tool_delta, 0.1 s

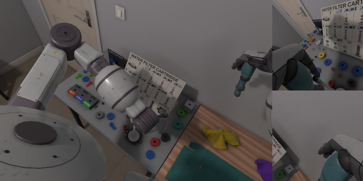R 424 496 437, 0 100 0, 31 0 95, 119, tips 21 -14 152, 30 130 154, 6 130 155. L 31 820 407, 0 100 -1, 45 -1 -89, 8, tips 21 -37 153, 23 -78 155, 9 -54 93. Base. Camera 1063, 4 81 59, 100 -4 0

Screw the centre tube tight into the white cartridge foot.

R499500500 L500500500500500507498t500498500i500504500m500500500 B500500500
